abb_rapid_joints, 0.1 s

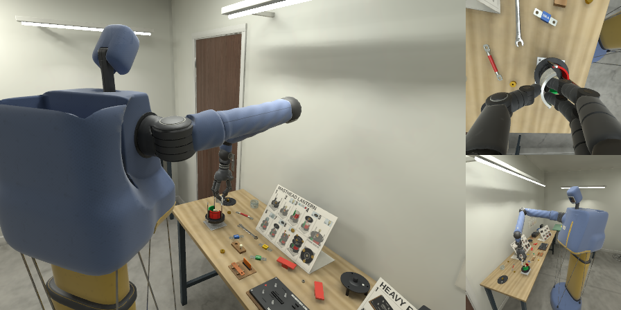R joints 100 36 -124 111 -59 2 17, 666 -187 1030, -7 5 -100, -81 58 9, 5, tips 0 -14 176, 15 14 178, -15 12 178. Torso joints 936. Base. Camera -682 -696 1780, 90 30 -32, 32 -95 3
MoveAbsJ [99.6,36.3,-124.1,110.9,-59.5,2.0,17.4], vmax, fine, tool0;
g_MoveTo 4.6;
Set_thumb [0.0,-14.2,176.1];
Set_index [15.2,13.7,177.7];
Set_middle [-15.2,11.9,177.9];
Set_torso [936.5];
Set_base [0.0,0.0,0.0];

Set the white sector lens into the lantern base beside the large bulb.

MoveAbsJ [97.1,35.9,-124.5,109.4,-58.0,0.1,16.3], vmax, fine, tool0;
g_MoveTo 0.0;
Set_thumb [0.0,-6.1,172.2];
Set_index [15.2,6.9,175.2];
Set_middle [-15.2,5.5,175.6];
